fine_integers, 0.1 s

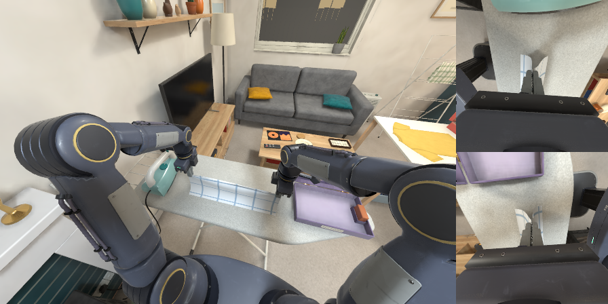R 423 -89 1001, 0 0 -100, -100 0 0, 2. L 425 303 1001, 0 0 -100, 100 0 0, 2. Base. Camera 53 23 1553, 70 19 -69, 26 -96 0
42337,-8884,100101,-22160,22220,2,166,42462,30310,100128,22216,22144,12,161,0,0,0

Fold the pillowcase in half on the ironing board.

38283,-8832,102464,-22346,22408,395,0,38408,30363,102474,22389,22318,-410,28,1,17,6
